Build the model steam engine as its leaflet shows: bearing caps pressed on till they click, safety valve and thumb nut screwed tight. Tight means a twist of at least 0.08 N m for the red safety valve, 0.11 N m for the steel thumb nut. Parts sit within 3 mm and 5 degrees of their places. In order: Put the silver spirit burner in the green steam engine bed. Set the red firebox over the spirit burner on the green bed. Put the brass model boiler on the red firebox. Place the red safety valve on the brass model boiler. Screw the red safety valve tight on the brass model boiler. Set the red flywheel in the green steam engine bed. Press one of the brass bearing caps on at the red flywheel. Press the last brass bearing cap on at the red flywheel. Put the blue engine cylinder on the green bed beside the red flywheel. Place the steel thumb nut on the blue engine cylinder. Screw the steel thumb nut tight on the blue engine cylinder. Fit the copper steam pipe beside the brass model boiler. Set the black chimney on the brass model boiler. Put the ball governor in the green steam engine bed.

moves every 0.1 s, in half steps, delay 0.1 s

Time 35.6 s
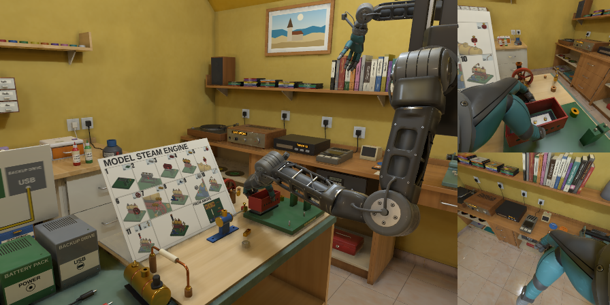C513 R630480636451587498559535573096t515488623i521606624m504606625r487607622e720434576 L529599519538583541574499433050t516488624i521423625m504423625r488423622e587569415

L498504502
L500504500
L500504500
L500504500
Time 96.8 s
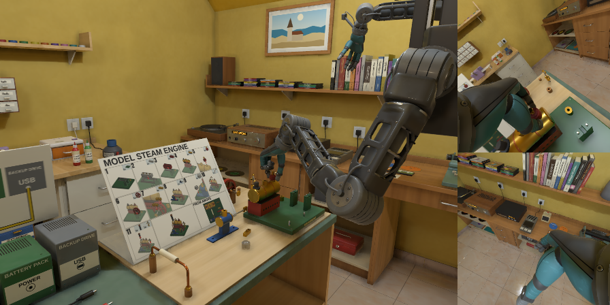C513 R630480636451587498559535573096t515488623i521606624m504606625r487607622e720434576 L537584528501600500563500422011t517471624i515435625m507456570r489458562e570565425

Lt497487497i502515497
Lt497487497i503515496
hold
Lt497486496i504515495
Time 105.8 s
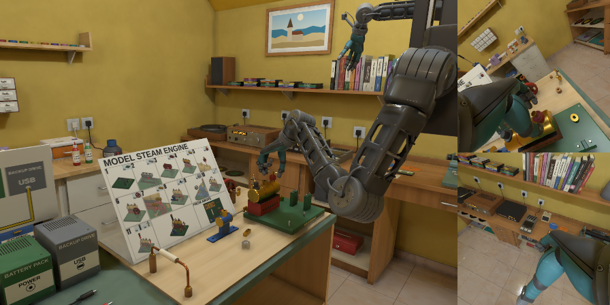C513 R630480636451587498559535573096t515488623i521606624m504606625r487607622e720434576 L537581528500600500580500440037t515478624i524425625m506427625r490460566e573568431

L500508500t500500501i500502500m500501500r500500501
L500506500t500498500i500501500m500501500r501500500
L500508500t500492499i500504500m500503500r500500498
L500508500t500499500i500499500m500499500r499500500
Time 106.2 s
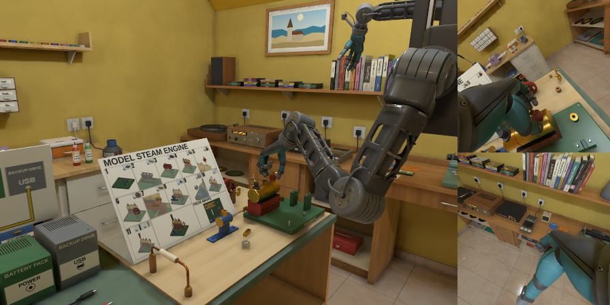C513 R630480636451587498559535573096t515488623i521606624m504606625r487607622e720434576 L537583528500600500580500440032t515476624i524428625m506429625r490460566e574568430

L500508500t500494499i500503500m500503500r500500499
L500506500t500504501i500500501m500499501r500500501
hold
Lr500500501
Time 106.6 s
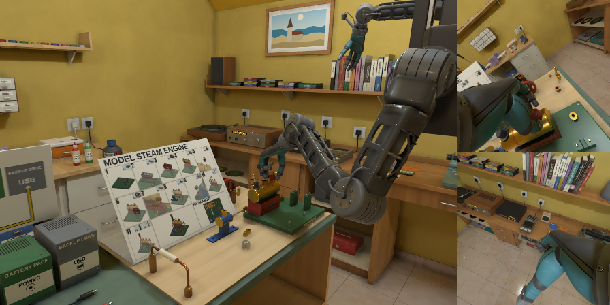C513 R630480636451587498559535573096t515488623i521606624m504606625r487607622e720434576 L537584528500600500580500440031t515476624i524429626m506430625r490460565e574568430

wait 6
L500498500t500493500i500507500m500506500
hold
Li500507500m500506500
Lt500499499i500507499m500506499
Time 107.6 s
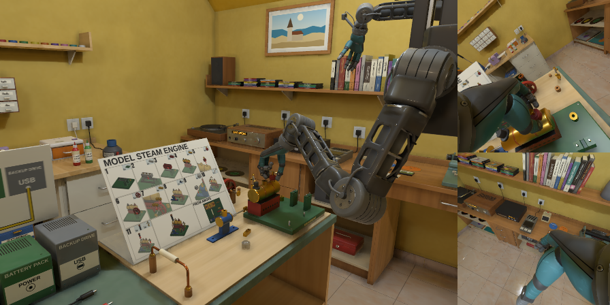C513 R630480636451587498559535573096t515488623i521606624m504606625r487607622e720434576 L537584528500600500580500440023t515473625i524435626m506435626r490460566e574568430

L498500502i500507499m500506499
Li500505500m500505500
Lt500499500i500501500m500505500
Lt500498500i500502500m501500500
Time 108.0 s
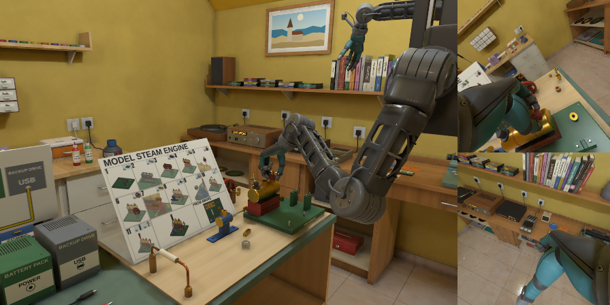C513 R630480636451587498559535573096t515488623i521606624m504606625r487607622e720434576 L537584528500600500580500440019t515475624i524440626m506440625r490460566e574568430

Lt501491498i499505498m500502498r500500499
Lt501484496i498508497m500504497r500500497
Lt501486497i499507498
L500500498500508500500t501486497i499507498m499506498r500500497
L502500498500516500500i499508498r500500497
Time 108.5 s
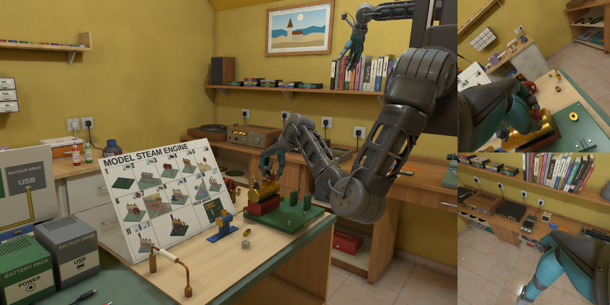C513 R630480636451587498559535573096t515488623i521606624m504606625r487607622e720434576 L537584528500600500580500440017t515473624i524441626m506441625r490460563e574568429

L500502498500520500500i498508497
L500502500500522500500r500500497
L500502500500522500500
L500502500500520500500t499485496i498509497m500506498r500499497
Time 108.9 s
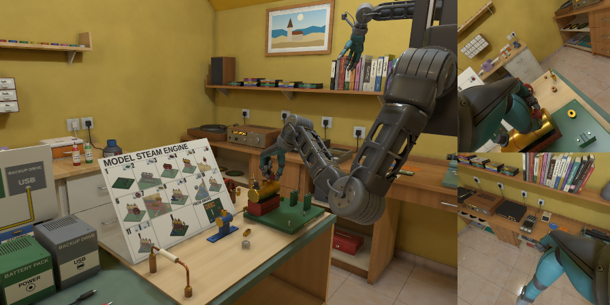C513 R630480636451587498559535573096t515488623i521606624m504606625r487607622e720434576 L537584528500600500570500429016t517472625i524441626m505442625r490460560e571566426

L500502500500520500500t499483495i498510497m500506497
L500502500500520500500r500499498
L500502500500516500500t497482494i498511496r500499498
L500502500500510498500
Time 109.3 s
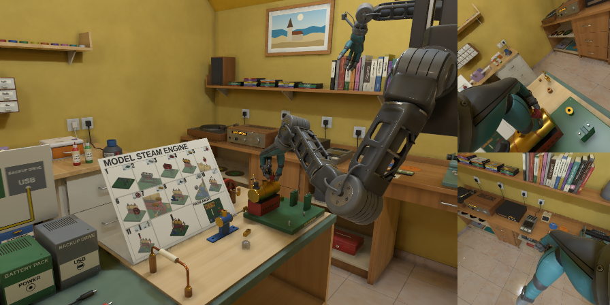C513 R630480636451587498559535573096t515488623i521606624m504606625r487607622e720434576 L537584528500600500559500420016t518472624i524440626m505442624r490459557e569565424

L500502500500508498500t495483495r500499499
L500502500500508500500
L500502500500506500500
L500502500500506500500
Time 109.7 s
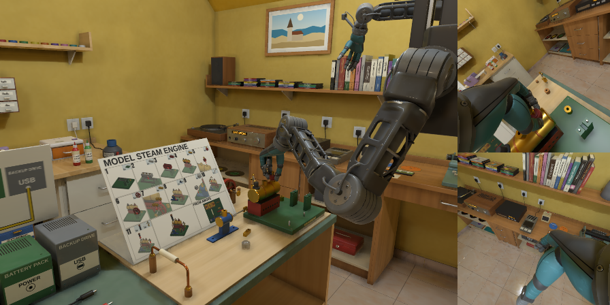C513 R630480636451587498559535573096t515488623i521606624m504606625r487607622e720434576 L537584528500600501555500416015t518472624i524441626m505443624r490458556e568564423

L500500500500500500500
Lt494482494m501505498r500499500
hold
hold
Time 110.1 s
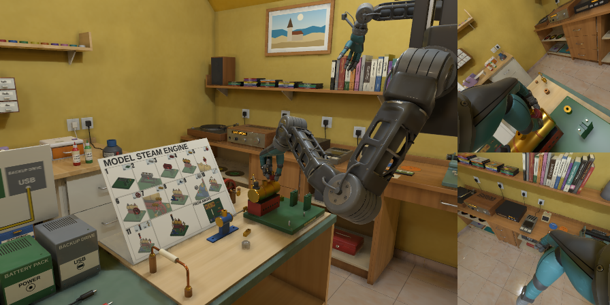C513 R630480636451587498559535573096t515488623i521606624m504606625r487607622e720434576 L537584528501600501555500416016t518472624i524441626m506442624r490457556e568564423

Lt493483495
hold
hold
hold
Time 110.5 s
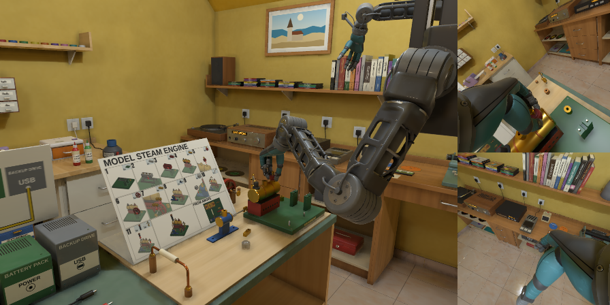C513 R630480636451587498559535573096t515488623i521606624m504606625r487607622e720434576 L537584528501600501555500416016t516473624i524441626m506442625r490457556e568564423

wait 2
Li499509497m500505498
Lt497492498i499504499m500502499
Lt500501500i500499500m500499500
Lt500502500i499498500m500498500
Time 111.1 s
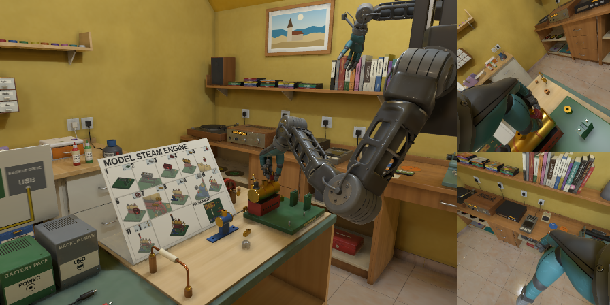C513 R630480636451587498559535573096t515488623i521606624m504606625r487607622e720434576 L537584528501600501555500416018t516473625i524440626m506441625r490457556e568564423

Lt500504500i500496500m500496500
Lt499508499i500488499m500488500r500501503
Lm500486500r500501505
Lt499501500i500493500m500491501r500501505
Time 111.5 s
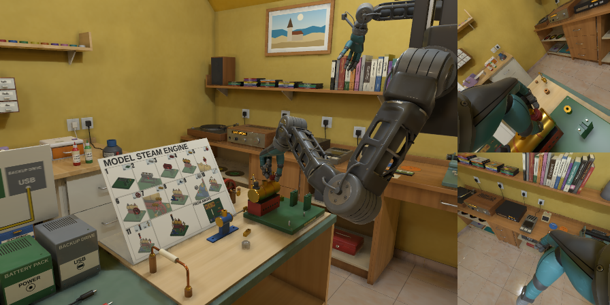C513 R630480636451587498559535573096t515488623i521606624m504606625r487607622e720434576 L537584528501600501555500416035t515480624i524430625m506431625r490458558e568564423

Lm500498500r500501505
Lm500501500r500501505
Lt500498500r500502504
Lr500501503
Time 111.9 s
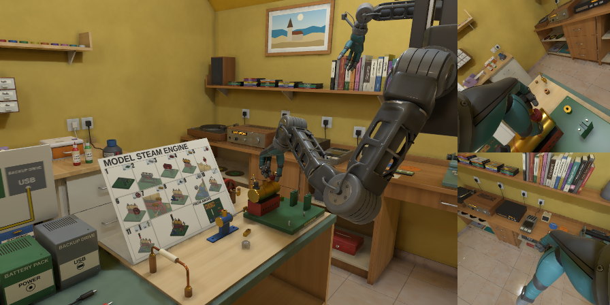C513 R630480636451587498559535573096t515488623i521606624m504606625r487607622e720434576 L537584528501600501555500416035t515478624i524428626m506428625r490459565e568564423

hold
hold
L500484500
L500458500
L484444507500498500500
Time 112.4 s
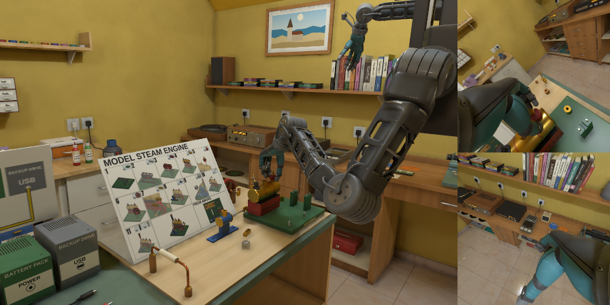C513 R630480636451587498559535573096t515488623i521606624m504606625r487607622e720434576 L537582528501600501555500416034t515478624i524428626m506428625r490460566e567564424

L461446518500492500500
L436464532500488500500
L418490540500486500500
L409508544500484500500
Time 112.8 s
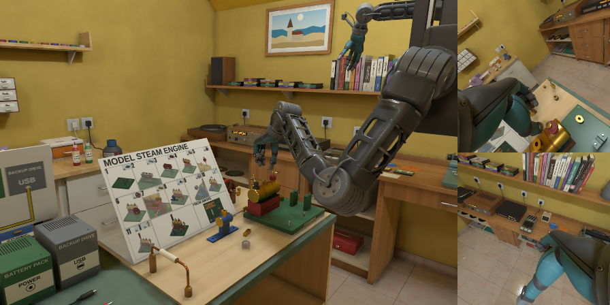C513 R630480636451587498559535573096t515488623i521606624m504606625r487607622e720434576 L527573533501600501560500420034t515478624i524428626m506428625r490460566e560561434

L407514544500484500500
L407514544500484502500
L407514544500482502500
L416518540500484502500
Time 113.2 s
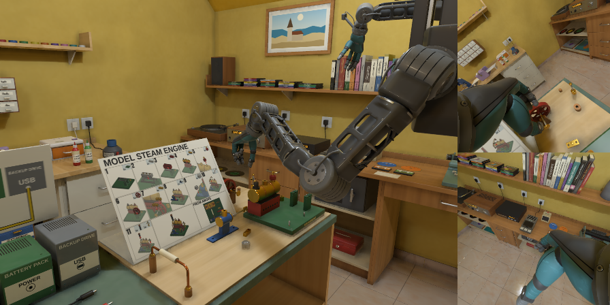C513 R630480636451587498559535573096t515488623i521606624m504606625r487607622e720434576 L508575542501600500569499427034t515478624i524428626m506428625r490460566e555556447

L432528531502488502500
L457534520502492502500
L482536508
L497526504
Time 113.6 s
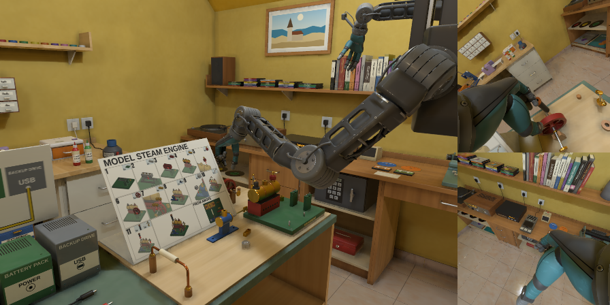C513 R630480636451587498559535573096t515488623i521606624m504606625r487607622e720434576 L495581549501600500574500433034t515478624i524428626m506428625r490460566e554554454

hold
L500502500500500500500
hold
hold
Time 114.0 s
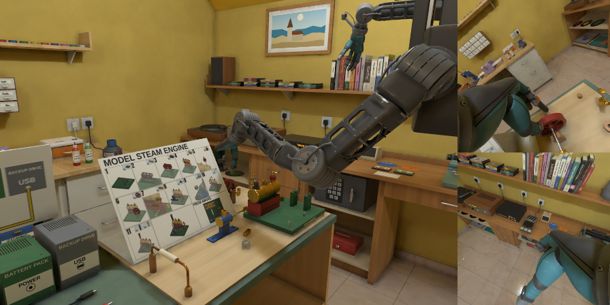C513 R630480636451587498559535573096t515488623i521606624m504606625r487607622e720434576 L495583549500600500574500433034t515478624i524428626m506428625r490460566e554554454

L500504498
L500516498
L498530498
L500536500
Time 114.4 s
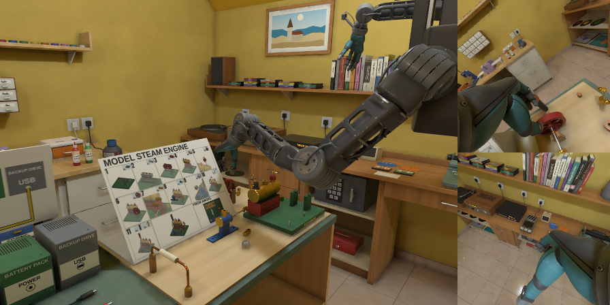C513 R630480636451587498559535573096t515488623i521606624m504606625r487607622e720434576 L495586548500600500574500433034t515478624i524428626m506428625r490460566e555555453

L500538500
L500534500
L502526500
L502514500
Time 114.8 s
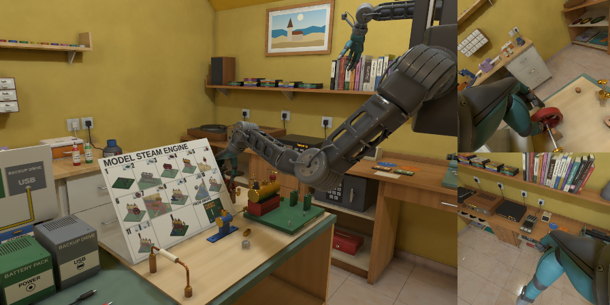C513 R630480636451587498559535573096t515488623i521606624m504606625r487607622e720434576 L495593548500600500574500433034t515478624i524428626m506428625r490460566e556556453

hold
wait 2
Lt500495500i500506500m500504500
hold
Li500506499m500504500
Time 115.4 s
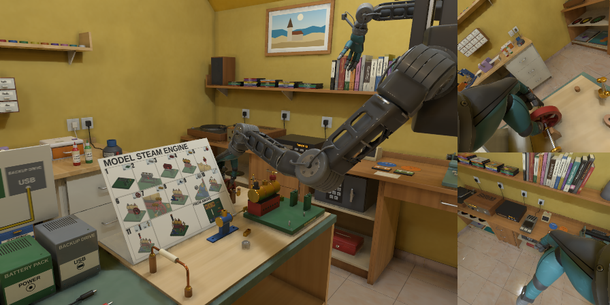C513 R630480636451587498559535573096t515488623i521606624m504606625r487607622e720434576 L495594548500600500574500433030t515476624i524431626m506430625r490460566e557556453

Lt500496500i500507499m500504500
Lt500496500i500506500m500504500
Lt500496500m500504500
Lt500496500i500504500m500504500
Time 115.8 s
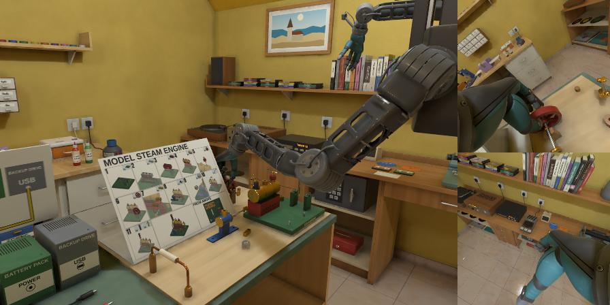C513 R630480636451587498559535573096t515488623i521606624m504606625r487607622e720434576 L495594548500600500574500433018t515471624i524439625m506435625r490460566e557556453

Lt500496500i500505500m500504500
Lt500496500i500505500m500504500
Lt500501500i499500500m500505500
Li499500499m500505500
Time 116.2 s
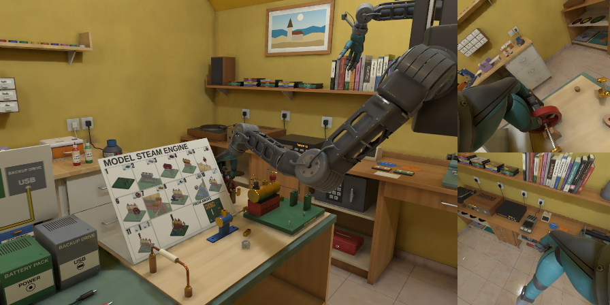C513 R630480636451587498559535573096t515488623i521606624m504606625r487607622e720434576 L495594548500600501574500433012t515468625i524442626m506440625r490460566e557556453

Lm500505500
Lt500494499i500504499m500501499
Lt501483495i499508498m500506497r500500498
Lt502473490i498513495m499510494r500500497
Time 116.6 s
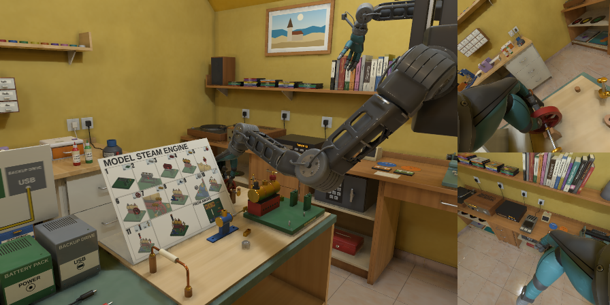C513 R630480636451587498559535573096t515488623i521606624m504606625r487607622e720434576 L495594548500600500574500433011t515469625i524443625m506443625r490460566e557556453

Lt503471488i497514494m499512493e488492491
L498500502i497514494r500500497e469478481
L496498499m499512494r500500497e458468475
Le456464474
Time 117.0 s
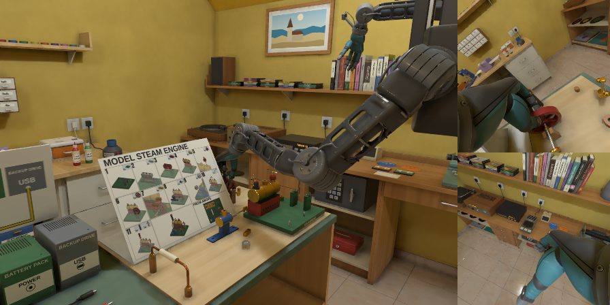C513 R630480636451587498559535573096t515488623i521606624m504606625r487607622e720434576 L495594549500600500574500433008t515467624i523444625m506444624r490460562e551553450

Lr500500497e456462476
L498498500e459460479
Le461458484
L498498500i498514494r500499497e464456486
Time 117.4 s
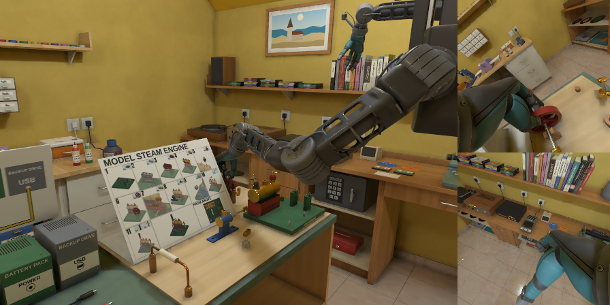C513 R630480636451587498559535573096t515488623i521606624m504606625r487607622e720434576 L496594549500600500574500433008t515467624i523444625m505443625r490459559e543544446

Le466454489
L498498500e473462492
Lr500499499e485478495
hold
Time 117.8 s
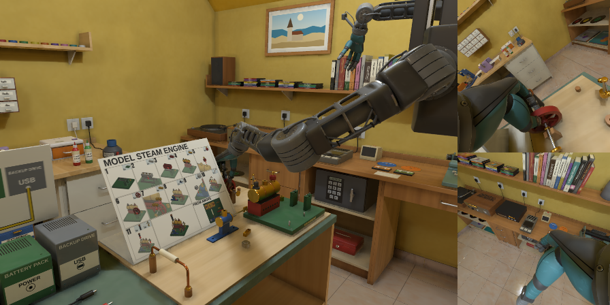C513 R630480636451587498559535573096t515488623i521606624m504606625r487607622e720434576 L495594549501600500574500433008t515467624i524444625m505443625r490458556e537537444

hold
L498470500
L500442500500500502500
L498414500
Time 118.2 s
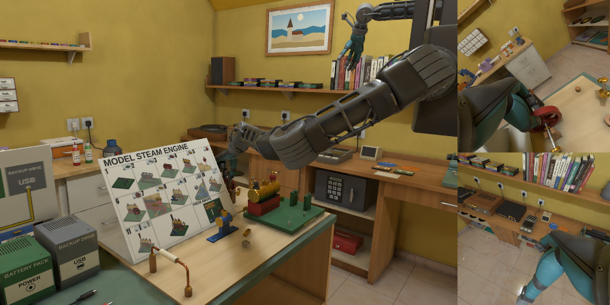C513 R630480636451587498559535573096t515488623i521606624m504606625r487607622e720434576 L496590548501600500574500433008t515467624i524444625m505443625r490458556e536535443

L504402499500500500500
L511392496
L522394494e482464490
L537400489
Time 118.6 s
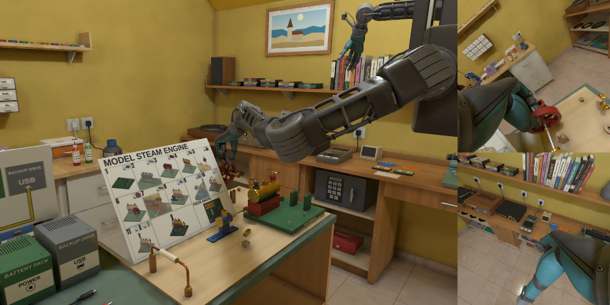C513 R630480636451587498559535573096t515488623i521606624m504606625r487607622e720434576 L497570548500600501574500433008t515467624i524444625m505443625r490458556e532529441

L551408482
L567424475i497515494m501511495r500499500
L579440472
L590458470
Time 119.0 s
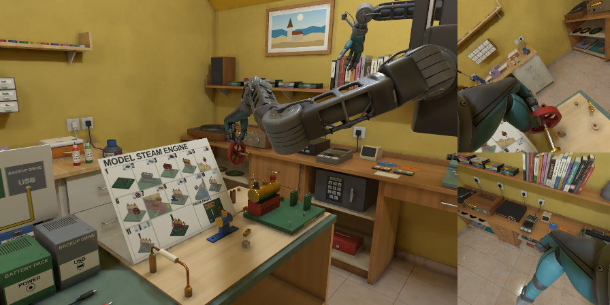C513 R630480636451587498559535573096t515488623i521606624m504606625r487607622e720434576 L509552543500600501574501433008t515467624i523444625m506443625r490457556e531525437

L597472467
L601486466e500500480
L601496466
L601504466498502498500
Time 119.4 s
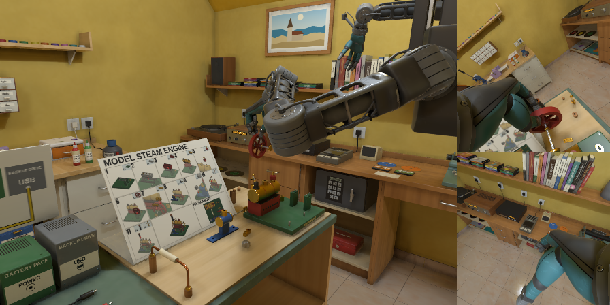C513 R630480636451587498559535573096t515488623i521606624m504606625r487607622e720434576 L529547536499600500574501433008t515467624i523444625m507443625r490457556e531526433

L601510466
L597524467
L592540468
L579562474
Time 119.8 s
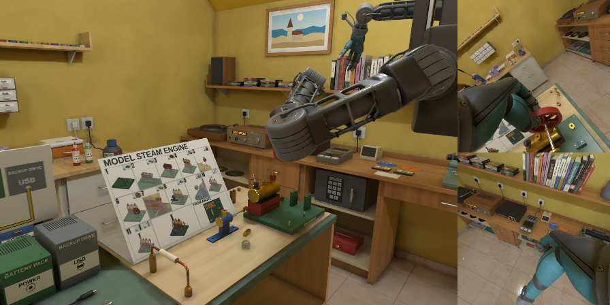C513 R630480636451587498559535573096t515488623i521606624m504606625r487607622e720434576 L550551528500600500574500432008t515467624i523444625m507443625r490457556e533531431

L562578478e519532486
L542592486e519528477
L524598491
L511594496
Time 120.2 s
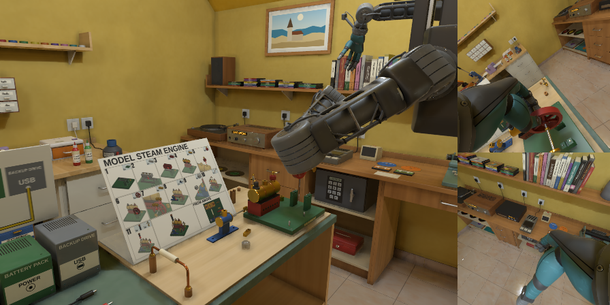C513 R630480636451587498559535573096t515488623i521606624m504606625r487607622e720434576 L562568524500600500574499432008t515466624i523444625m507443625r490457556e538537427

L504580499
L500558500
L500538500
L500518500
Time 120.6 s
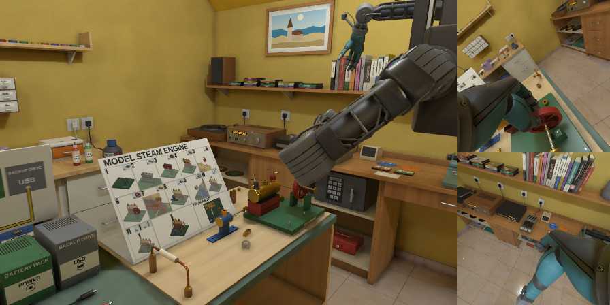C513 R630480636451587498559535573096t515488623i521606624m504606625r487607622e720434576 L563583524501600500574499432008t515466624i523444625m507443625r490457556e541541424

L500504500t505473489i497516493m498512494
hold
hold
hold
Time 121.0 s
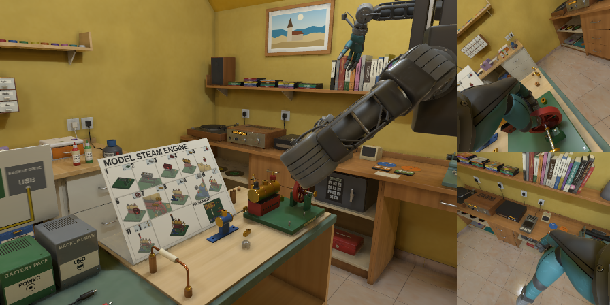C513 R630480636451587498559535573096t515488623i521606624m504606625r487607622e720434576 L563585524501600500574499432008t515467624i524444625m506443625r490457556e541541424

hold
hold
L500500500502498502500
L500506500502494502500
L504508501504492503500
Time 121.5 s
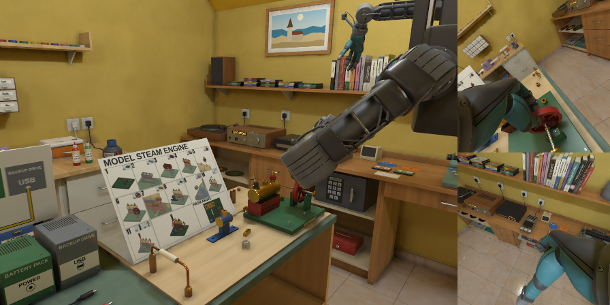C513 R630480636451587498559535573096t515488623i521606624m504606625r487607622e720434576 L563585524500600501575500434008t515467624i524444625m506443625r490457556e542542424

L502506500
L500506498
hold
L500502500
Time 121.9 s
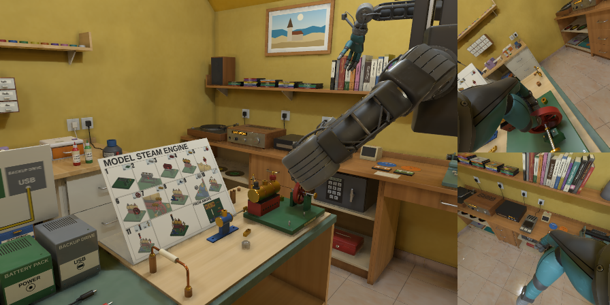C513 R630480636451587498559535573096t515488623i521606624m504606625r487607622e720434576 L563587523499600502576502436008t515467624i524444625m506443625r490457556e542543424

L500502500
L500502500
L500502500
L500504500
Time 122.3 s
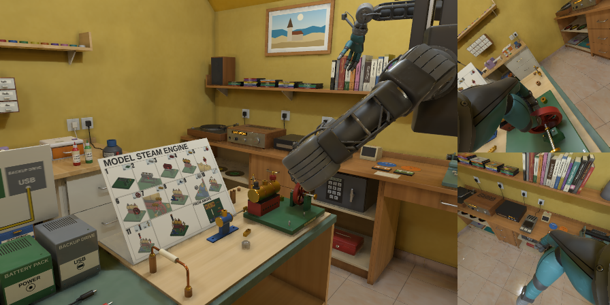C513 R630480636451587498559535573096t515488623i521606624m504606625r487607622e720434576 L563587523499600502576502436008t515467624i524444625m506443625r490457556e542543424

L500506500
L500508500
L500508500e497498504
L500508500e497496504
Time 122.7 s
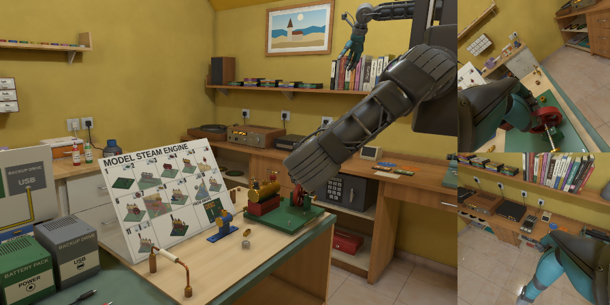C513 R630480636451587498559535573096t515488623i521606624m504606625r487607622e720434576 L563589524499600502576502436008t515467624i524444625m506443625r490457556e543543424

hold
L500498500
hold
hold
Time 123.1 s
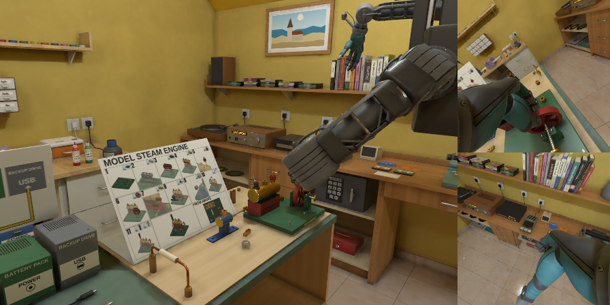C513 R630480636451587498559535573096t515488623i521606624m504606625r487607622e720434576 L563589524499600502576502435008t515467624i524444625m506443625r490457556e542543424

L500500500
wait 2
Lt504474490m499510495
Lt502487496i498508497m500505498
Lt500501500i500499500m501500500
Lt500502500i500497500m500498500
L500502500t500504500i500496500m500496500
Lt500506500i500491500m499491500r500501503
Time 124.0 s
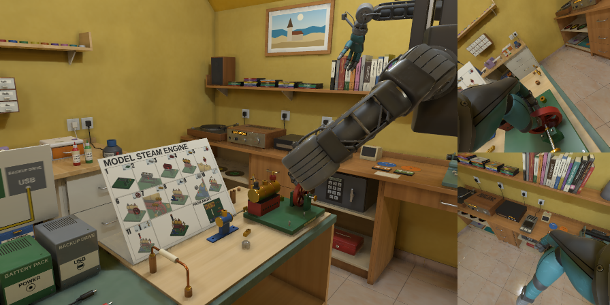C513 R630480636451587498559535573096t515488623i521606624m504606625r487607622e720434576 L563589524499600502576502436013t515469624i524442625m506441625r490457556e542543424

Lt500506500m500492500r500501505
Lt500502500m500495500r500501505
Lt500499500r500501505
Lr500501505
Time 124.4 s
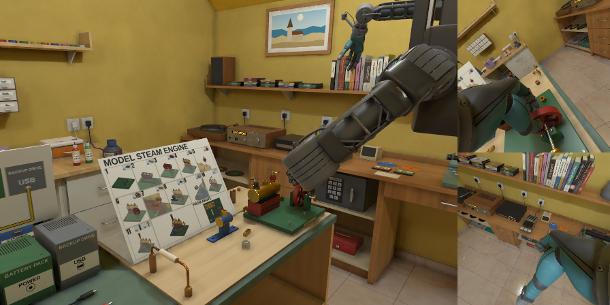C513 R630480636451587498559535573096t515488623i521606624m504606625r487607622e720434576 L563589524499600502576502436026t515474624i524434625m506434625r490458561e542543424

Lr500502504
hold
hold
L500490500
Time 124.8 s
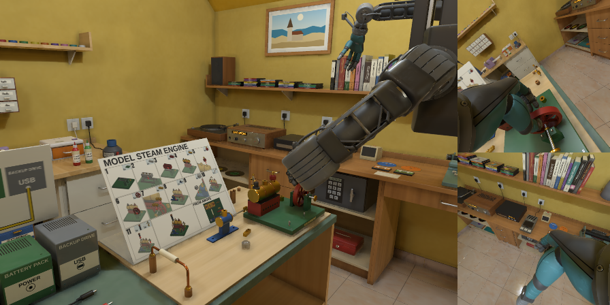C513 R630480636451587498559535573096t515488623i521606624m504606625r487607622e720434576 L563589524499600502576502436024t515473624i524433625m506434625r490460566e542543424

L500474500
L500462500
L500460500
L498470500
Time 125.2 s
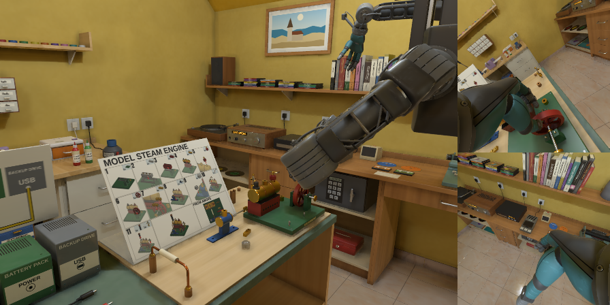C513 R630480636451587498559535573096t515488623i521606624m504606625r487607622e720434576 L563583524499600502576502436024t515473624i524433625m506434625r490460566e541542425

L500486500
L500496500
hold
hold
Lt500501501i500498501m500501500
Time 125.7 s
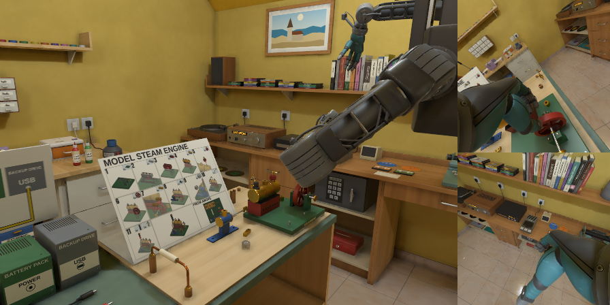C513 R630480636451587498559535573096t515488623i521606624m504606625r487607622e720434576 L563581524499600502576502435024t515473624i524433625m506434625r490460566e541541425

Lt499510502i498487503m499509494
Lt499524502i495474502m499521475
Lt500534499i496467498m500522459
Lt501530496i493474495m501511462
Lt501518496m501502475
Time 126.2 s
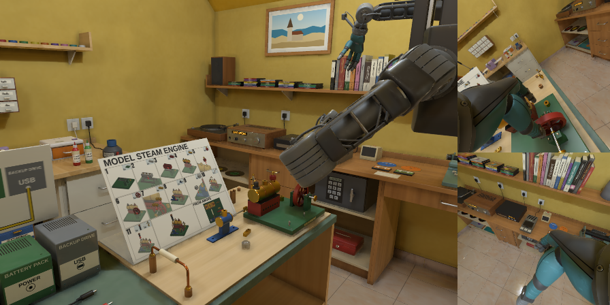C513 R630480636451587498559535573096t515488623i521606624m504606625r487607622e720434576 L563581524499600502576502435055t514500626i520403627m506457592r490460566e541541425

Li496495498m500500489
Lm500501495
Lt500498500i500501500
L496498501498506500500t500484501i500511501
